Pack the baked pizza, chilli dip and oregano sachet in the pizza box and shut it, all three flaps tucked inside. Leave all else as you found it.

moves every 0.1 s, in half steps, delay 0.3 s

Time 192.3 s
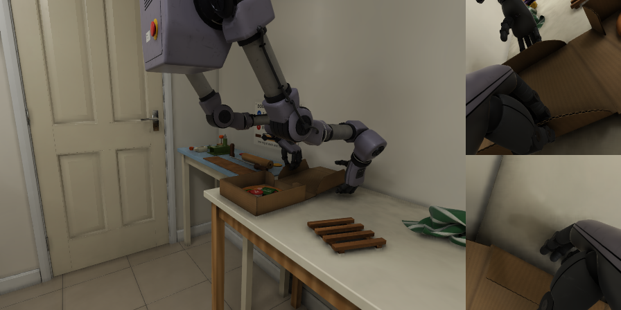C512 R608578497472531591529593477090t515494624i525599625m505599625r485599622l461597606e538520429 L567581541510599498434508575000t514462624i521452623m505449625r489447622l470445609e483524517

R475500544 Lt508459476l499501500
R474500550502498501500 Ll499502500
R478498543504494501500 Ll499502499
R484492535507488500500 Ll499502499
R492488519513480502500 Ll499502499
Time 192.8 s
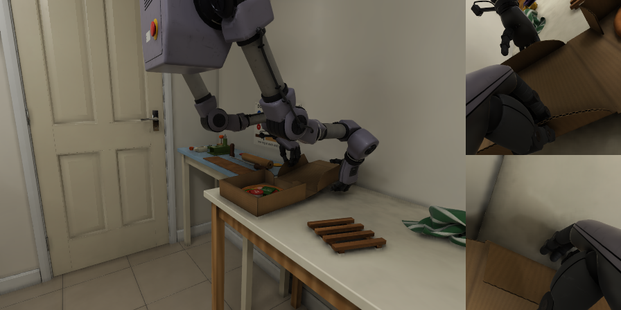C512 R604578504472531591529593477090t515494624i525599625m505599625r485599622l461597606e535520433 L565578540514599501434508575000t514462624i521451623m505449625r489447622l470444609e480526514

R498484511518474502500 Ll498501500
R501486503513482502500 Lt509459476l498501500
R501492503 Ll498501500
Ll498502500
Rl501497502 L501500498l498502500
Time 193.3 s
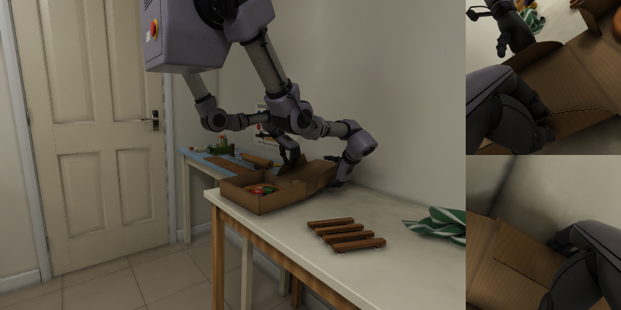C512 R600575509457521588531595492090t515494624i525599625m505599625r485599622l461599605e541515435 L565578541514599502434508575000t515462624i521451623m505449625r489447622l470444609e480526514

Lt506468484i499513493m500509495r500506497l499501500
Rl501496502 Lt502488496i500505498m500503498r500502499l499500500
Lt500501500i500499500m500499500r500499500
Ll500499500
L501502498i500499500m500499500r500499500l500499500
Lt500499499i500499500m500499500r500498500l500498500
